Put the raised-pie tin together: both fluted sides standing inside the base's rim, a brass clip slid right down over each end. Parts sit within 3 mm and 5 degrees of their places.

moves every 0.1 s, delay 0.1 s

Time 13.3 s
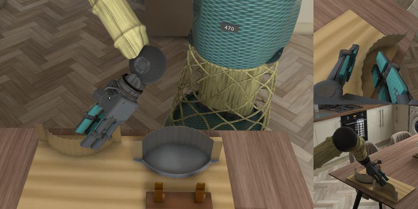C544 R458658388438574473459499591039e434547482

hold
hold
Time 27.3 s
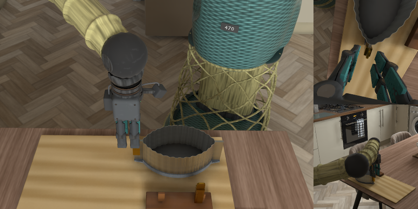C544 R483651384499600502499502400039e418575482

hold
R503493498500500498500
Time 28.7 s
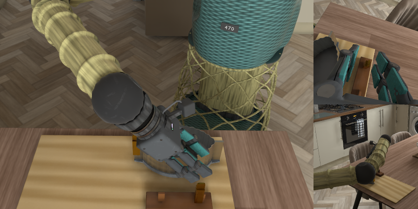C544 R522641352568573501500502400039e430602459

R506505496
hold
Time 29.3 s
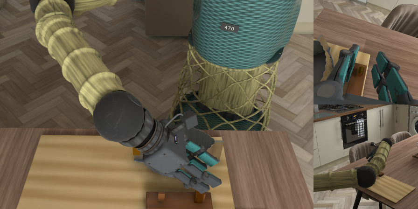C544 R524643351572570500500501400039e430604458

R501518499501500499500
R500515500
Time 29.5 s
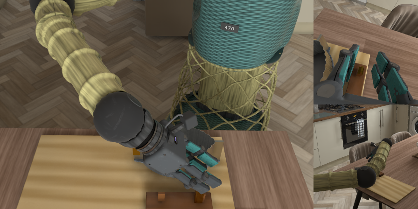C544 R525646351572569501500501400039e430607458

R501504500500500500461
hold
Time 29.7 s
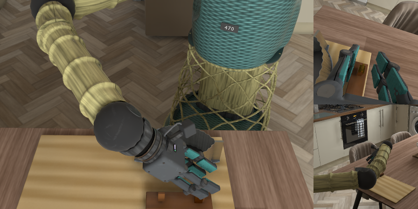C544 R524649351572569501500502400039e430607458

hold
hold
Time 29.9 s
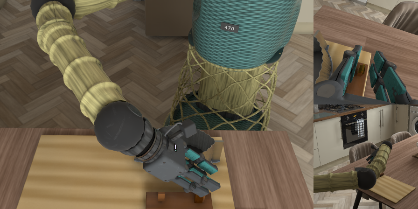C544 R525648351572569501500502400005e430607458

hold
hold
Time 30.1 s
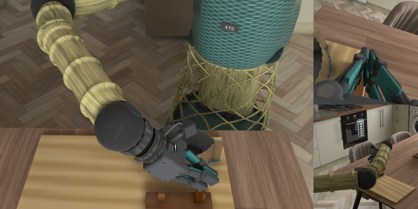C544 R525648351572569501500502400003e430607458

R500497500
R500483501
R500469501
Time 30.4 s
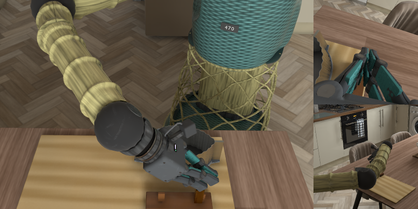C544 R524647351572569501500502400003e430606458

R502462502500504500500
R503465504500510500500
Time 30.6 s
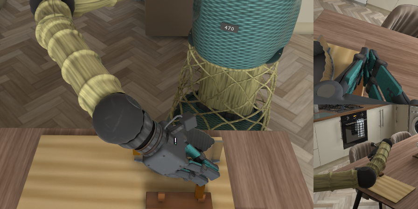C544 R524639351572569500499502400003e429602459

R504475506500520500500
R505486509500528500500
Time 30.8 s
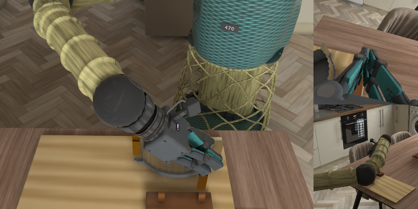C544 R525632352571570493488502401003e426596463

R506493511499531499500
R506498510499532499500
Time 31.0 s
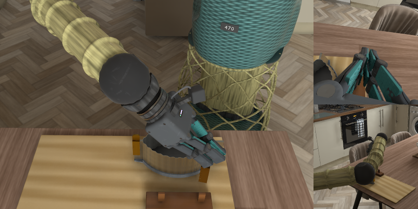C544 R526630354568570477466502406003e422589470

R505500509500529500500
R505500508500525500500
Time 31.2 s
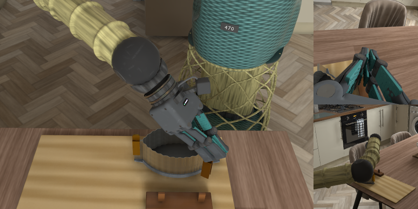C544 R528630356561569461445501417003e421579475

R505500508500522500500
R504500508500520501500
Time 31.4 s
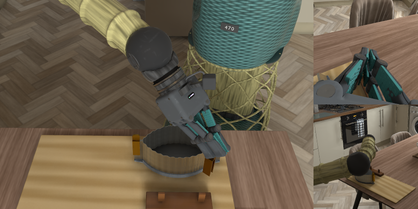C544 R529630357553569450431501428003e424566478

R503500506501518501500
R503500506501517500500
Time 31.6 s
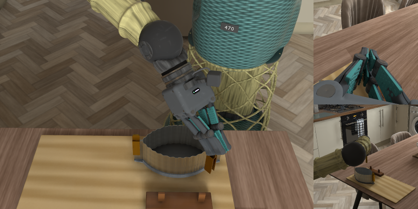C544 R529630359545569443421501439003e430554480

R503500506501517500500e532454504
R503500507501518501500e525469501
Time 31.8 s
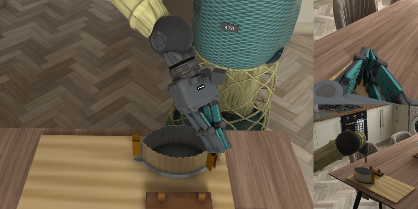C544 R530630360538569438414502449003e437543481

R503500506500518501500
R503500506500519500500
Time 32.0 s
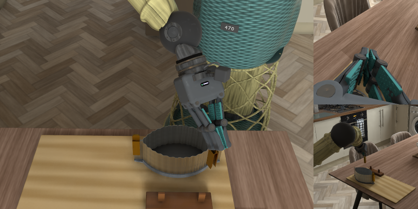C544 R530630362528570434408501461003e441539481

R504500508500524500500
R505500510500529500500
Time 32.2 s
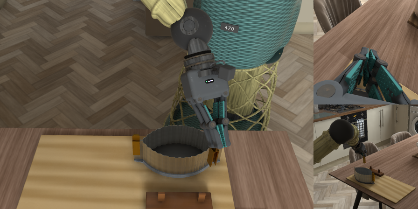C544 R530630363518570431403501475003e444538480

R506500511500532500500
R506501512500533500500
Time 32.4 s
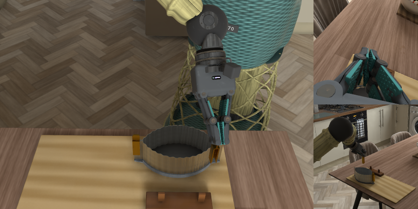C544 R531630366502569428400501498003e451535476

R506501512500533500500
R506501512501533500500
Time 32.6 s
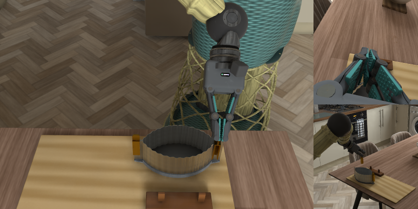C544 R532630368485569429403501522003e460531472

R506501512501533500500
R506501513501533500500
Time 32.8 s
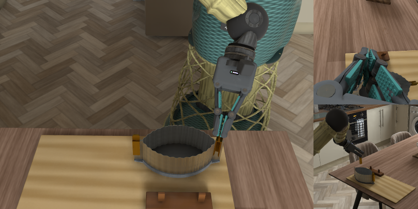C544 R533630371468569435411502545003e470529468

R506501514501533500500
R507501514502532500500
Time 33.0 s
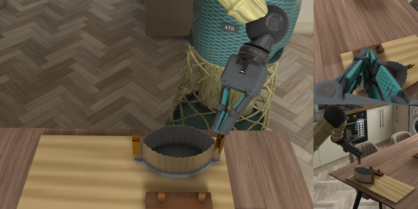C544 R534630373454569445425502566003e479527464

R507501514502533500500
R507501514501533500500
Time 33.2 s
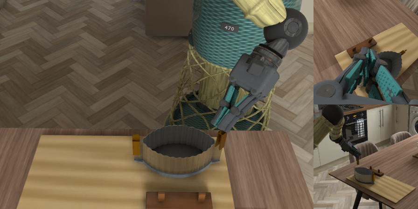C544 R535630376442569458442501582003e488527460

R507501514501532500500
R507501514501532500500
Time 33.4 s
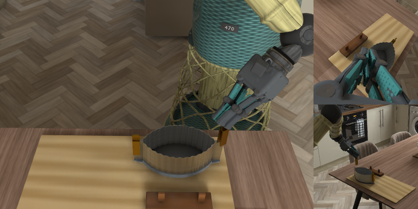C544 R537630379433569473464502593003e495528457

R506501511502527499500
R505501508502520499500
